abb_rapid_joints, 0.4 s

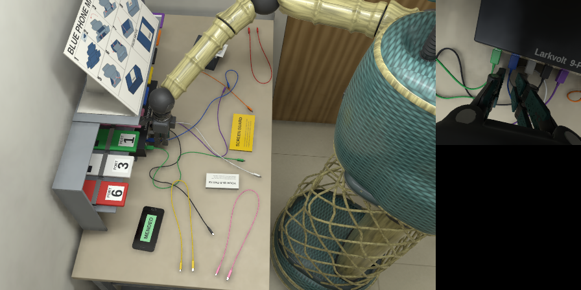R joints 89 -7 64 73 92 61 -129, 726 306 45, 9 6 -99, 50 -87 -1, 23. Torso joints 805. Base. Camera 59 898 1396, 30 -43 -85, -82 -57 0
MoveAbsJ [88.6,-6.7,64.1,72.9,91.7,60.7,-129.1], vmax, fine, tool0;
g_MoveTo 23.0;
Set_torso [805.3];
Set_base [0.0,0.0,0.0];

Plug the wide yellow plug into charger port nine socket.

MoveAbsJ [91.9,-3.2,63.7,83.4,90.1,60.4,-122.5], vmax, fine, tool0;
